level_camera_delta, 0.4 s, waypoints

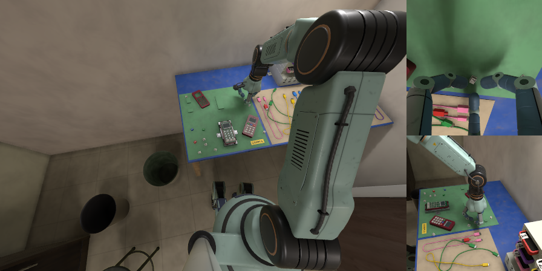R 236 603 492, 0 100 0, 19 0 98, 24, tips 0 -20 133, 17 10 133, -17 10 133. Base. Camera 619, 0 91 41, 100 0 0

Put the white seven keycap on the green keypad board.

R499507499500500500489t500505500i496497500m505498500 B500500500
